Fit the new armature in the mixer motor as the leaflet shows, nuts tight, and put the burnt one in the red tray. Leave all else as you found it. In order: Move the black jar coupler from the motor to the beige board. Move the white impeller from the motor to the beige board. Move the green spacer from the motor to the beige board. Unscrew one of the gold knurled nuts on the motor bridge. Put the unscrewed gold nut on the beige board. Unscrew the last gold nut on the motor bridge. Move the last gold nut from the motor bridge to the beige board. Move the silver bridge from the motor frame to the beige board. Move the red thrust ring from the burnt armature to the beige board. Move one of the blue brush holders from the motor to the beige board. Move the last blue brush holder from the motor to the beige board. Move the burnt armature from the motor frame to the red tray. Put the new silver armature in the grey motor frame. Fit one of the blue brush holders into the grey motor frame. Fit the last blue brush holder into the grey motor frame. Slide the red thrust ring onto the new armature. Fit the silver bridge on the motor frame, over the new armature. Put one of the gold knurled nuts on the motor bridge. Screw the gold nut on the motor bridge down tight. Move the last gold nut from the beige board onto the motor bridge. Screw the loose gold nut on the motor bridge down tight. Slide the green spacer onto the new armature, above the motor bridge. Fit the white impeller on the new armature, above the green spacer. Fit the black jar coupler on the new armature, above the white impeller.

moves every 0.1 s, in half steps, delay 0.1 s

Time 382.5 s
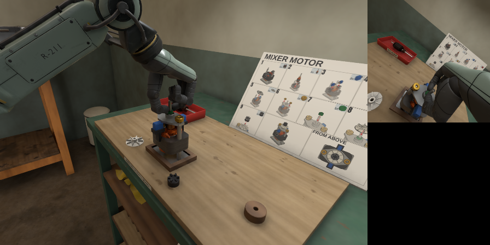C526 R494550369500600500579500561002t522540629i525568631m508554578r487551569e401527315

Rt501503499i500498499
Rt500501500i500499500
Rt500499500i500501500
hold
Rt500498500i500502500
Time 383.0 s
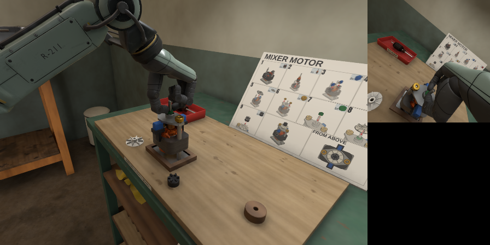C526 R494550369500600500579500561003t522539629i525569631m508554578r487551569e401527315

Rt500498500
Rt500496500i499505500m500500501r500500501
Rt500493500i499509500m500499506r500498505
Rt500495500m500499508r500499506
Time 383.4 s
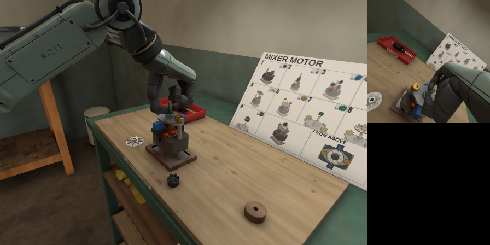C526 R494550369500600500579500561010t522535629i524574631m508553580r487550571e401527315

Rt500498500m500499508r500499507
Rt500501500m500500505r500499506
Rm500500503
Rm500500502
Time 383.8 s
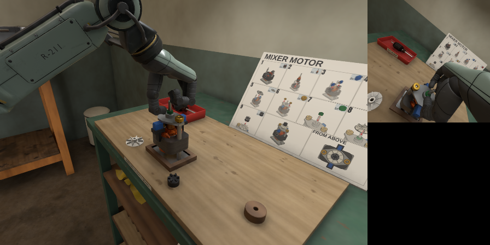C526 R494550369500600500579500561013t522533629i524579631m508552589r487548579e401527315

hold
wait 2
R500492500
R500476500
R498462499
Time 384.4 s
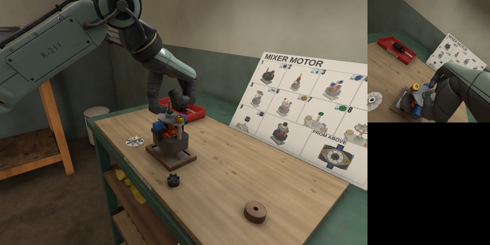C526 R494547369500600500579500561013t522533629i524579631m508552589r487548579e402527315

R496450501
R487452508501500498500
R466470520502498494500
R445496530504498493500
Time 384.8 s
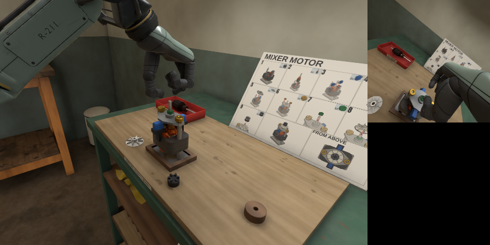C526 R490538372502600501579497561013t522533629i524579631m508552589r487548579e402527317

R430526537505498491500
R425550540505496491500
R430566537504496495500
R442578533501496498500
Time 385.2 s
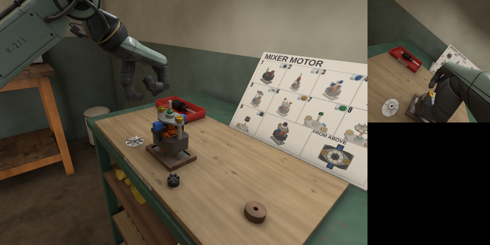C526 R475548380508600505577491563013t522533629i524579631m508552589r487548579e386531312

R455588527499494504500
R465592522497496509500
R476592515494496511500
R487580508495496509500
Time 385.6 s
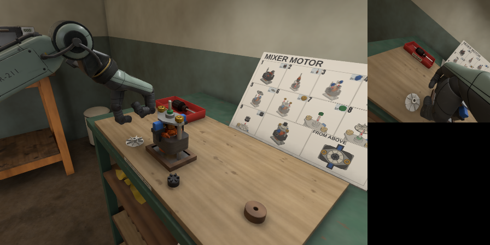C526 R466568385503600501575497566013t522533629i524579631m508552589r487548579e380533309

R494556504498498506500
R497534501
R500514500500500500500
hold
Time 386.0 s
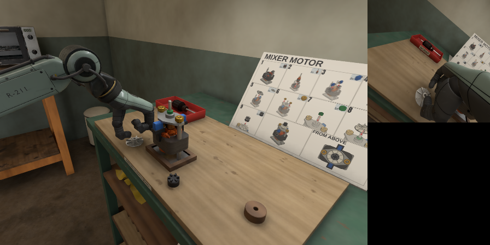C526 R465577386500600500575500566013t522533629i524579631m508552589r487548579e379533309

hold
R500500500
R500504500
R498510499
R498514499
